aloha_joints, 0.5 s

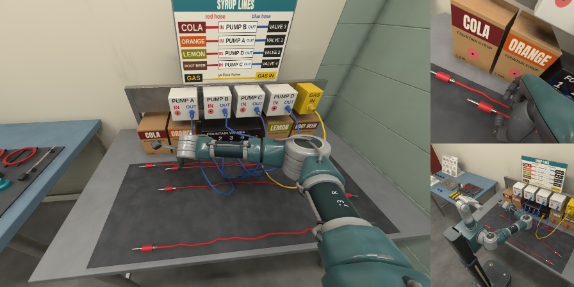R joints 80 19 -94 90 44 -62 91, 611 96 55, 2 26 -96, 100 -4 1, 16, tips 17 25 107, 17 69 108, 7 44 74, -10 40 66, -21 39 60. Torso joints 600. Base. Head -6 41. Camera 137 -10 569, 75 -8 -66, -10 -99 0
[1.405, 0.339, -1.648, 1.575, 0.774, -1.086, 1.584, 0.17, 0.017, 0.025, 0.107, 0.017, 0.069, 0.108, 0.007, 0.044, 0.074, -0.010, 0.040, 0.066, -0.021, 0.039, 0.060, 0.600, 0.000, 0.000, 0.000, -0.104, 0.716]

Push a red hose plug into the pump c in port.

[1.310, 0.281, -1.711, 1.500, 0.506, -0.969, 1.661, 0.17, 0.017, 0.024, 0.107, 0.017, 0.069, 0.108, 0.007, 0.044, 0.074, -0.010, 0.040, 0.066, -0.021, 0.039, 0.059, 0.600, 0.000, 0.000, 0.000, -0.104, 0.717]
